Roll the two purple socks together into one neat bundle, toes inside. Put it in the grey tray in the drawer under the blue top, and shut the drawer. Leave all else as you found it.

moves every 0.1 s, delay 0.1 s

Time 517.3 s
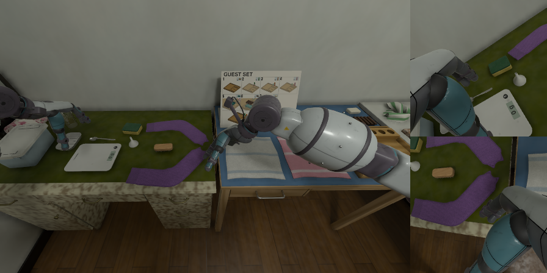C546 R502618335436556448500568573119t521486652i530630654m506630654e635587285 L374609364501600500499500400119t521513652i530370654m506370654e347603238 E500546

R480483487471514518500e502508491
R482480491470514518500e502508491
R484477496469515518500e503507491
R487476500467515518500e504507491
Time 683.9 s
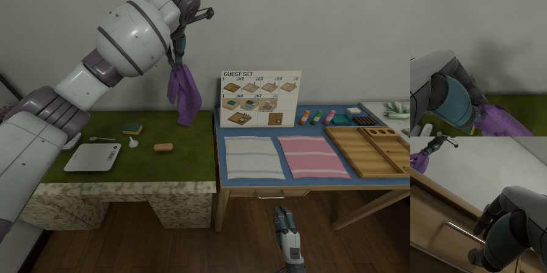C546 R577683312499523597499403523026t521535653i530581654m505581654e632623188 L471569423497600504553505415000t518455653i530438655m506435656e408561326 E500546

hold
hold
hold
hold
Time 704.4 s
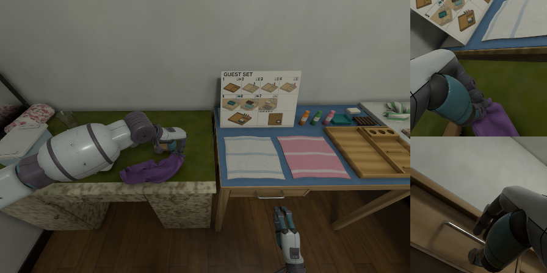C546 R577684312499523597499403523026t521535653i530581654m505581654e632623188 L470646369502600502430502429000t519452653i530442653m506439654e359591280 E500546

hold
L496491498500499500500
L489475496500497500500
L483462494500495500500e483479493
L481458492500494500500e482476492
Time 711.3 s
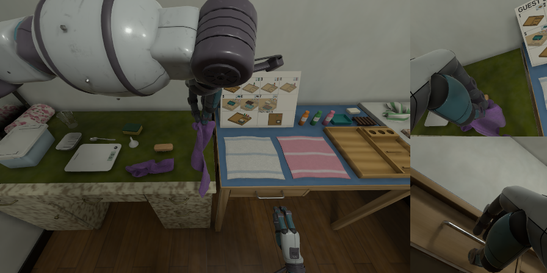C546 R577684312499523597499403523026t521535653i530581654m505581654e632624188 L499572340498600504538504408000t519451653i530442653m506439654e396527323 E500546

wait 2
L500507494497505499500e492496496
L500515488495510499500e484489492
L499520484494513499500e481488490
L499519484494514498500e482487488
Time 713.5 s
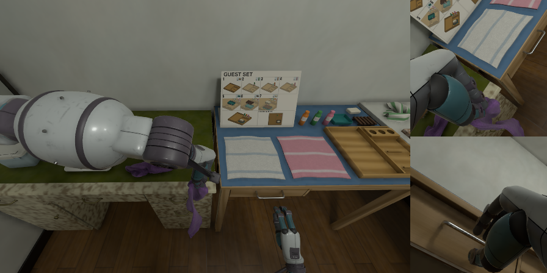C546 R577684312499523597499403523026t521535653i530581654m505581654e632623188 L495618314490598483453481414000t519451653i530442653m506439654e372548309 E500546

L492536493502514498500
L492535494502513498500
L491536497502512497500
L491535501503510497500e484515482
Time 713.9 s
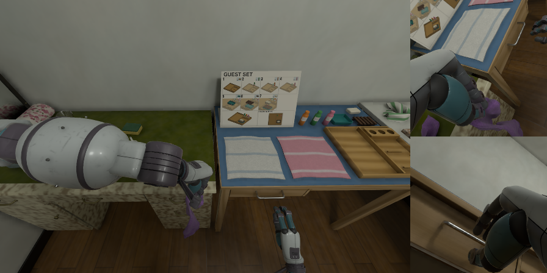C546 R577684312499523597499403523026t521535653i530581654m505581654e632623188 L492633312490599488437484424000t519451653i530442653m506439654e366556303 E500546

L490535506504507496500e485513482
L490532512504505496500e486513482
L489531517504502495500e486515480
L490527518505501495500e488514482
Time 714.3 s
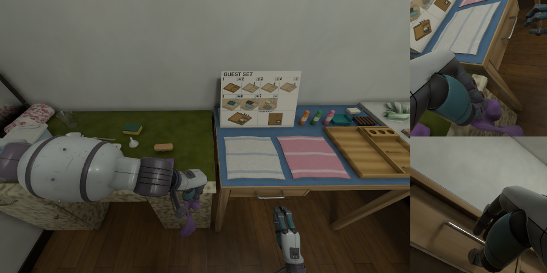C546 R577684312499523597499403523026t521535653i530581654m505581654e632623188 L488647315493600493429491430000t519451653i530442653m506439654e360562296 E500546

L493518512
hold
hold
hold
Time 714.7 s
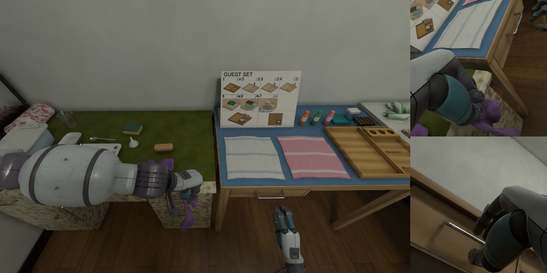C546 R577684312499523597499403523026t521535653i530581654m505581654e632623188 L486653319497600497428496430000t519451653i530442653m506439654e357565292 E500546

hold
hold
hold
hold
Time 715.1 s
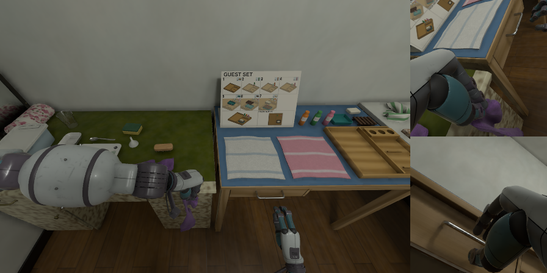C546 R577684312499523597499403523026t521535653i530581654m505581654e632623188 L486653319497600497428496430000t519451653i530442653m506439654e357565292 E500546

hold
hold
hold
hold
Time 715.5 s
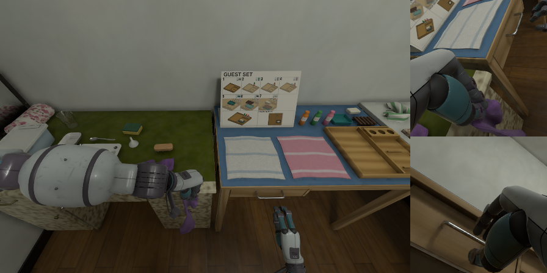C546 R577684312499523597499403523026t521535653i530581654m505581654e632623188 L486653319497600497428496430000t519451653i530442653m506439654e357565292 E500546

hold
hold
hold
hold
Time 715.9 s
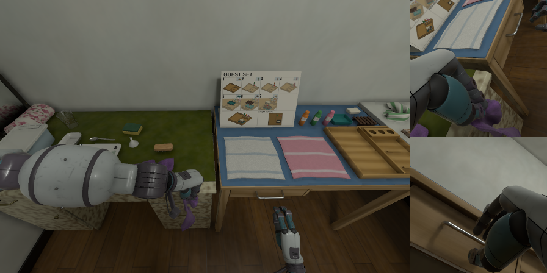C546 R577684312499523597499403523026t521535653i530581654m505581654e632623188 L486653319497600497428496430000t519451653i530442653m506439654e357565292 E500546

hold
hold
hold
hold
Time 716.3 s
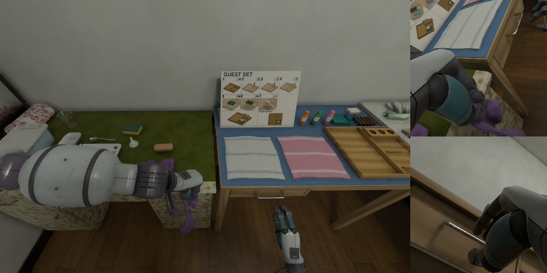C546 R577684312499523597499403523026t521535653i530581654m505581654e632623188 L486653319497600497428496430000t519451653i530442653m506439654e357565292 E500546

hold
hold
hold
hold
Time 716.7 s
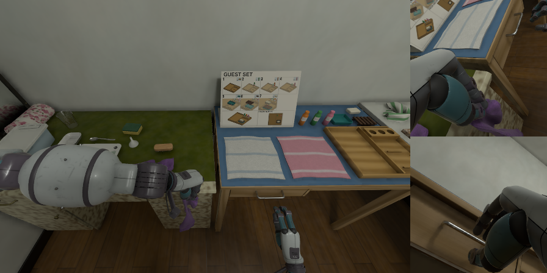C546 R577684312499523597499403523026t521535653i530581654m505581654e632623188 L486653319497600497428496430000t519451653i530442653m506439654e357565292 E500546

hold
hold
hold
hold
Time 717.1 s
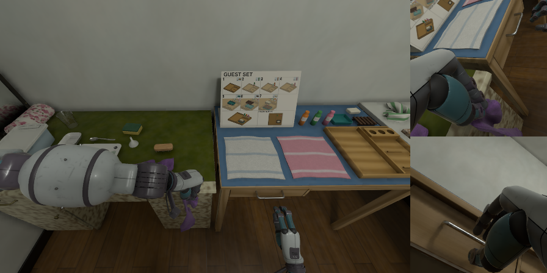C546 R577684312499523597499403523026t521535653i530581654m505581654e632623188 L486653319497600497428496430000t519451653i530442653m506439654e357565292 E500546

hold
hold
hold
hold
L500505509501500499500
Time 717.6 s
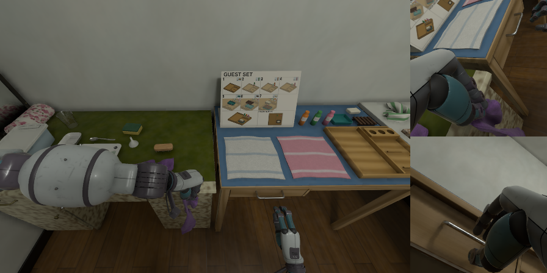C546 R577684312499523597499403523026t521535653i530581654m505581654e632623188 L486653319497600497428496430000t519451653i530442653m506439654e357565292 E500546

L500509518502499498500
L499511522502498498500
L499509522502497498500
L498507522502494498500e502506500
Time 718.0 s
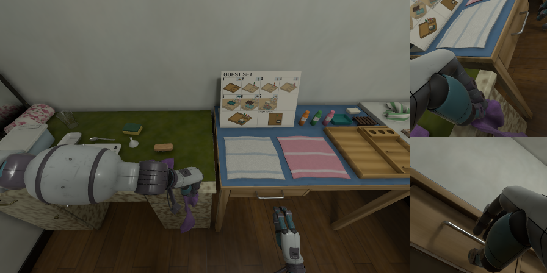C546 R577684312499523597499403523026t521535653i530581654m505581654e632623188 L486655325499600499429498429000t519451653i530442653m506439654e358567291 E500546

L498505523502490498500e503508500
L499503522503488498500e504511500
L499502521503487498500e505512500
L499501520503486498500e505512501
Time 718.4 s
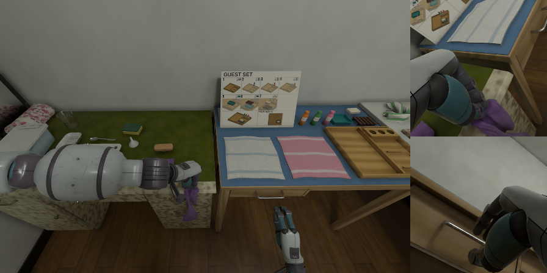C546 R577684312499523597499403523026t521535653i530581654m505581654e632624188 L486658335502600501438502421000t519451653i530442653m506439654e359570292 E500546

L498501520502485499500
L498501519502486500500
L499500518502486500500
L500500515502486500500
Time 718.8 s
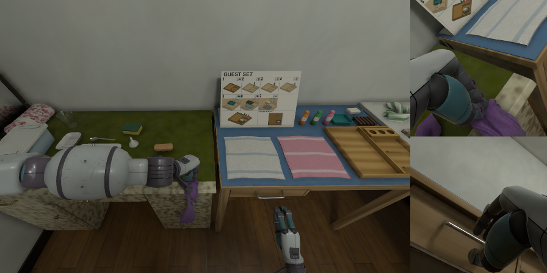C546 R577684312499523597499403523026t521535653i530581654m505581654e632623188 L485658343503600504455505411000t519451653i530442653m506439654e361574293 E500546

L500500515502486500500
L499500515502486500500
L499499515501486500500e512507508
L500499514501486500500e513507509
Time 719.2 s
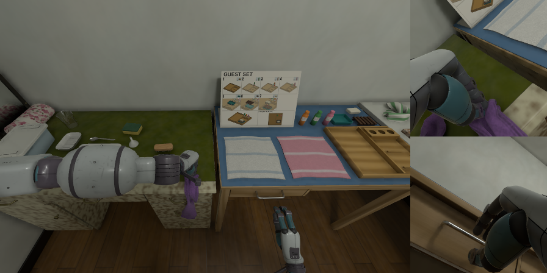C546 R577684312499523597499403523026t521535653i530581654m505581654e632623188 L485658349502600507474507404000t519451653i530442653m506439654e365579294 E500546

L500499515502486500500e514508509
L500501515502486500500e515510509
L499500514501487501500
L500499509501491501500
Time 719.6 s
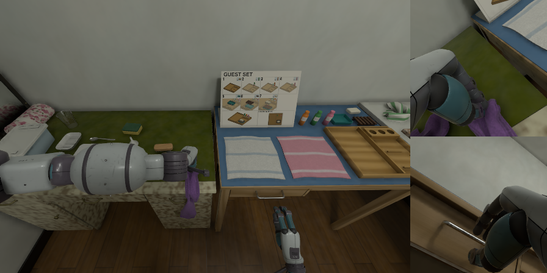C546 R577684312499523597499403523026t521535653i530581654m505581654e632623188 L485658355502600508493508401000t519451653i530442653m506439654e370582298 E500546

hold
hold
hold
hold
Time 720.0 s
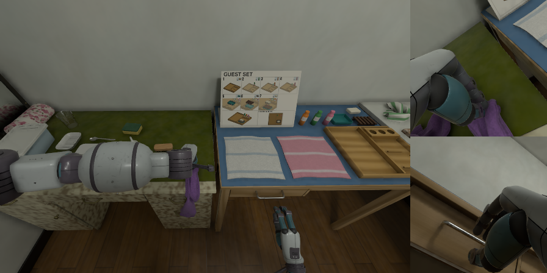C546 R577684312499523597499403523026t521535653i530581654m505581654e632623188 L485657357500600509501509400000t519451653i530442653m506439654e373584299 E500546

hold
hold
hold
hold
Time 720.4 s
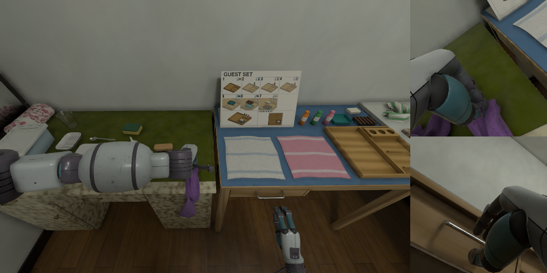C546 R577684312499523597499403523026t521535653i530581654m505581654e632623188 L485657357500600509501509400000t519451653i530442653m506439654e373584299 E500546

hold
hold
hold
hold
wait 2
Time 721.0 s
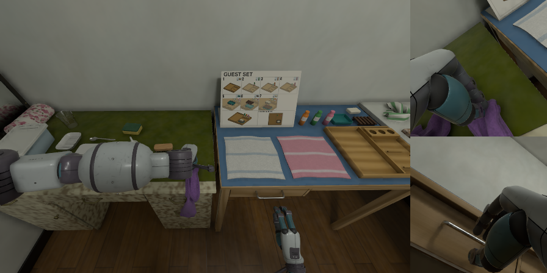C546 R577684312499523597499403523026t521535653i530581654m505581654e632623188 L485657357500600509501509400000t519451653i530442653m506439654e373584299 E500546

hold
hold
L499501510500496500500
L499501519500493500500
L499501524500491500500
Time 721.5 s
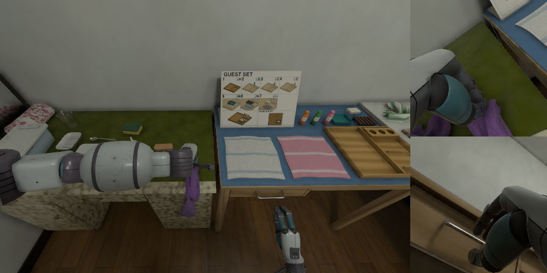C546 R577683312499523597499403523026t521535653i530581654m505581654e632623188 L485658360500600509504509401000t519451653i530442653m506439654e374584300 E500546

L498501524500490500500e513501510
L498501525500490500500e514500511
L498500525500490500500e515501510
L498500524500491500500e514503508
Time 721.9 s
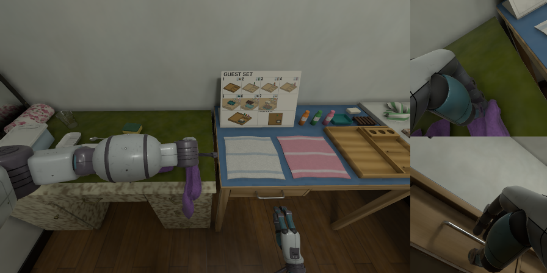C546 R577684312499523597499403523026t521535653i530581654m505581654e632623188 L484658370499600509518509402000t519451653i530442653m506439654e379585303 E500546

L497501523500491501500e514502508
L496501524501491501500e513502508
L495500524501492500500e512501508
L494501523500492500500e510501507
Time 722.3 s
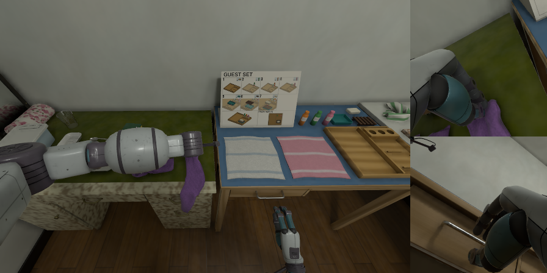C546 R577684312499523597499403523026t521535653i530581654m505581654e632623188 L483659379497600508530509405000t519451653i530442653m506439654e384586307 E500546

L493500523500492500500e510500506
L494500523501493500500e511500506
L493500524501493501500
L493501523500493500500
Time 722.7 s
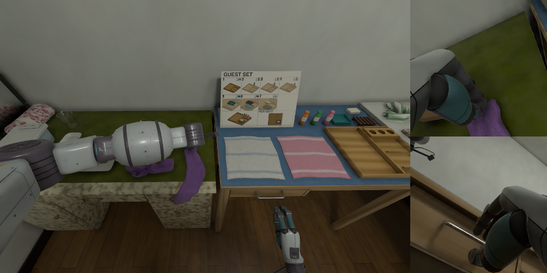C546 R577684312499523597499403523026t521535653i530581654m505581654e632624188 L480659389497600508540508409000t519451653i530442653m506439654e388586309 E500546

L493500521500493500500
L495500513501495500500
L499500505
hold
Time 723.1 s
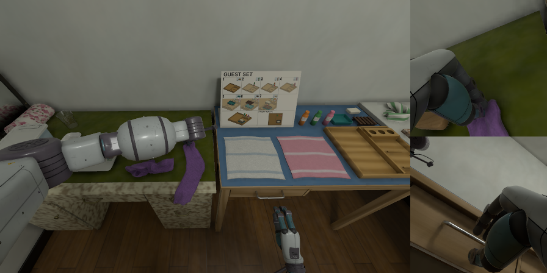C546 R577684312499523597499403523026t521535653i530581654m505581654e632624188 L478659396496600508547508412000t519451653i530442653m506439654e392587311 E500546

L500500500
hold
hold
hold
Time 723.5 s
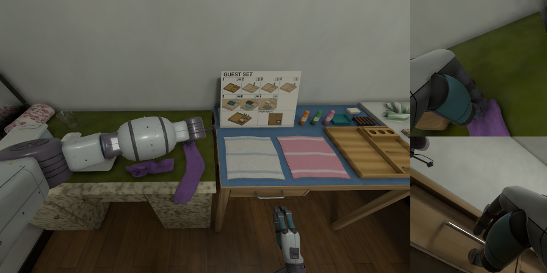C546 R577684312499523597499403523026t521535653i530581654m505581654e632624188 L478659396496600508547509412000t519451653i530442653m506439654e392587311 E500546

hold
hold
hold
hold
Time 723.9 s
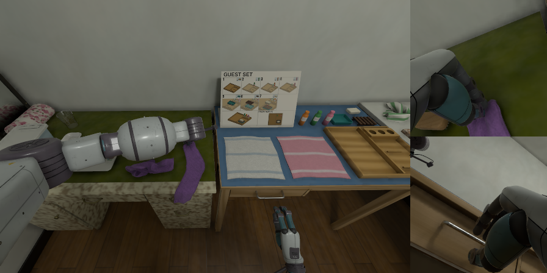C546 R577684312499523597499403523026t521535653i530581654m505581654e632624188 L478659396496600508547509412000t519451653i530442653m506439654e392587311 E500546

hold
hold
hold
hold
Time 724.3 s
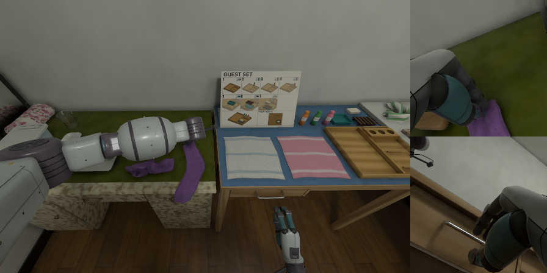C546 R577684312499523597499403523026t521535653i530581654m505581654e632624188 L478659396496600508547509412000t519451653i530442653m506439654e392587311 E500546

hold
hold
hold
hold
